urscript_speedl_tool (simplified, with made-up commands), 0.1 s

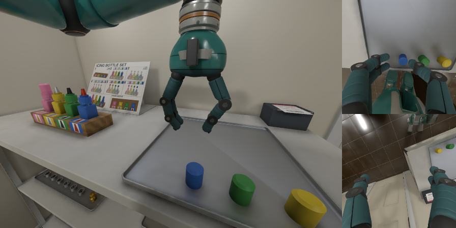R 429 -159 -66, 1 100 0, -78 0 63, 126, tips 0 -75 146, 12 74 147, -12 74 147. L 41 92 206, 0 100 0, 94 0 -35, 40, tips 0 29 146, 12 -28 147, -12 -28 147. Base. Head 39 20. Camera 208, 0 34 94, 100 0 0

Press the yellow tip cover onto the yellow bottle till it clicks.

right: speedl(in_tool([0.000, 0.000, 0.000, 0.00, 0.00, 0.00]), a=5)
right: rq_move(0)
right: set_thumb([0.000, 0.000, 0.000])
right: set_index([0.000, 0.000, 0.000])
right: set_middle([0.000, 0.000, 0.000])
left: speedl(in_tool([-0.041, 0.224, 0.048, 0.00, 0.00, 0.00]), a=5)
left: rq_move(173)
left: set_thumb([0.000, 0.000, 0.000])
left: set_index([0.000, 0.000, 0.000])
left: set_middle([0.000, 0.000, 0.000])
set_base([0.000, 0.000, 0.00])
set_head([0.00, 0.00])
